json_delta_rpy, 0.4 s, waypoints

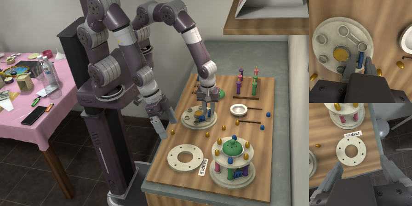R 348 -306 197, 37 -15 -92, -7 -99 13, 94. L 444 -21 64, 0 0 -100, 100 0 0, 24. Base. Camera 673 -1109 944, -34 74 -58, 94 31 -14

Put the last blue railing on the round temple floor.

{"right": {"position": {"x": 0.0, "y": 0.7, "z": 0.2}, "rotation": {"roll": -0.1, "pitch": -0.3, "yaw": 0.7}}, "left": {"position": {"x": -2.1, "y": 7.2, "z": 20.4}, "rotation": {"roll": -0.1, "pitch": -0.2, "yaw": -0.8}}, "base": {"forward": 0.0, "left": 0.1, "turn_left": 0.0}}
